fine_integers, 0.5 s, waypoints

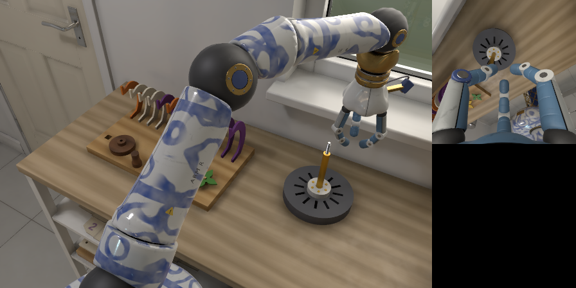R 614 -167 238, 1 -1 -100, -95 -31 -1, 25, tips 0 -20 146, 18 10 146, -18 11 147. Base. Camera -81 -254 816, 62 39 -68, 52 -85 -2
61382,-16739,23755,-25389,18459,-247,2482,0,-2036,14647,1784,987,14620,-1752,1060,14684,0,0,0

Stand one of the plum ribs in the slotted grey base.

61712,-10834,22702,-30916,5968,-192,2493,0,-1989,14640,1790,1001,14616,-1750,1048,14681,-2,0,2
